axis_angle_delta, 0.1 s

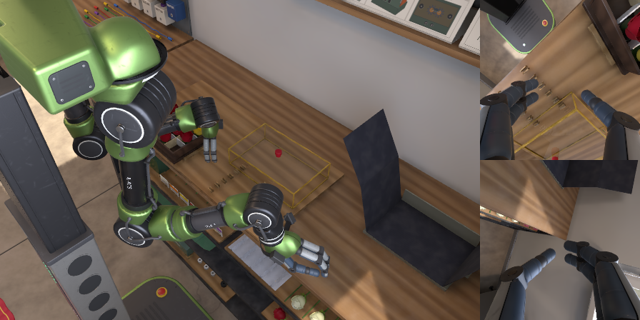R 281 -537 247, 42 -66 -62, 33 -52 79, 13, tips 0 -15 146, 12 14 146, -12 14 147. L 440 51 120, 1 1 -100, 71 70 1, 65, tips 0 42 145, 12 -41 147, -12 -41 147. Base. Camera -203 -835 1164, 46 53 -71, 74 -68 -3

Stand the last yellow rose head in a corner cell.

right position: 0.0 0.0 0.0; gripper: 1.2; thumb: 0.0 0.0 0.0; index: 0.0 0.0 0.0; middle: 0.0 0.0 0.0
left position: -0.6 -8.0 -0.4; rotation: -0.53 0.48 -0.70 0.7; gripper: 6.6; thumb: 0.0 0.0 0.0; index: 0.0 0.0 0.0; middle: 0.0 -0.1 0.0
base: 0.0 0.0 0.0
